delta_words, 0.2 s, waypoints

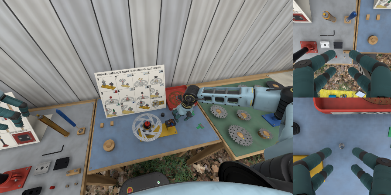R 217 585 337, 0 100 0, 98 0 21, 36, tips 19 -26 131, 19 26 131, -19 26 131, -19 -26 131. L -410 286 158, 0 100 0, 98 0 21, 24, tips 19 20 131, 19 -20 131, -19 -20 131, -19 20 131. Base. Camera 1384, 0 76 66, 100 0 0

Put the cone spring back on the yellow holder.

R down 1 tipaway 0 close 5t500504500i500495500m500495500r500504500 L right 0 tipaway 0 open 1t500500500i500500500m500500500r500500500 B500500500
